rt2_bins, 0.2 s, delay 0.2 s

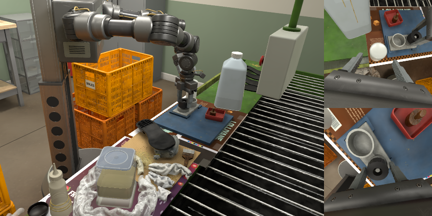R 547 -258 872, 0 0 -100, 51 -86 0, 63. L 602 -48 939, 30 -49 -82, -85 -52 0, 85. Base. Camera 292 -1412 1438, 11 88 -46, 99 -10 5

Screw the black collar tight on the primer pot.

0 128 128 128 127 127 212 109 128 128 128 128 128 128 59 128 128 128
